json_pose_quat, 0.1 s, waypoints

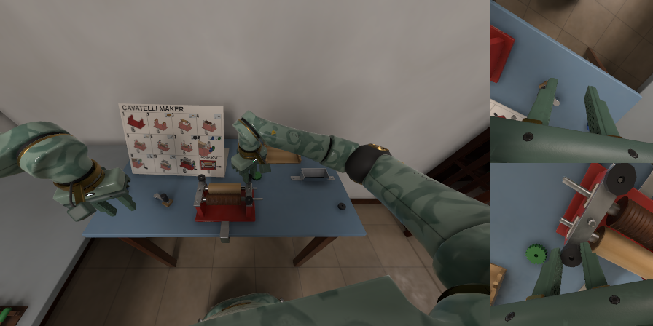R 489 -96 124, 0 -1 -100, -51 86 0, 24. L 397 261 197, 0 -1 -100, -14 99 -1, 36. Base. Camera 145 -14 590, 66 -13 -74, -19 -98 0
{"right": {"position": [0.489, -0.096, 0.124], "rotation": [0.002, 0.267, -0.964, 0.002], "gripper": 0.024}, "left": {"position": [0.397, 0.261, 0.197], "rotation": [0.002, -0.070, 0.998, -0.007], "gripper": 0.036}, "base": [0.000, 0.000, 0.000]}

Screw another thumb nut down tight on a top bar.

{"right": {"position": [0.489, -0.098, 0.124], "rotation": [0.002, 0.245, -0.970, 0.002], "gripper": 0.000}, "left": {"position": [0.398, 0.260, 0.197]}}
